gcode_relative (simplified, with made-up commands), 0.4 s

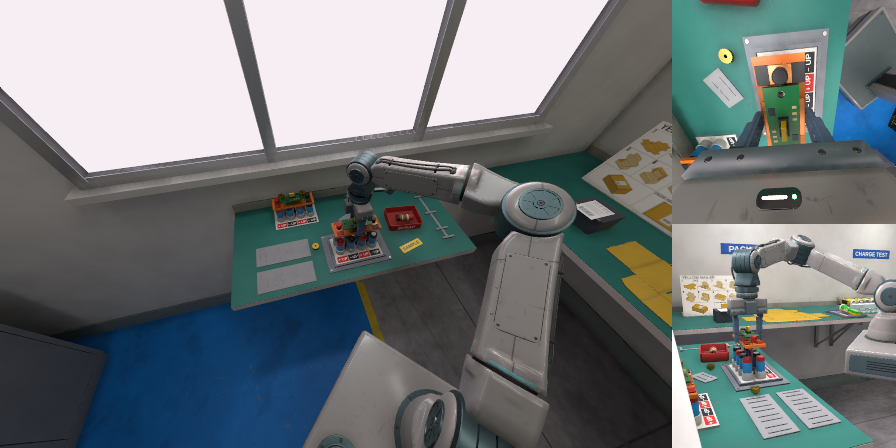R 433 390 121, -1 1 -100, -68 -73 0, 58. Base. Head 32 50. Camera -11 192 693, 55 34 -76, 53 -85 0

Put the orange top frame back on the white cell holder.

G91 G1 X0.1 Y-0.4 Z-9.1 A0.0 B0.0 C0.0 S48.0
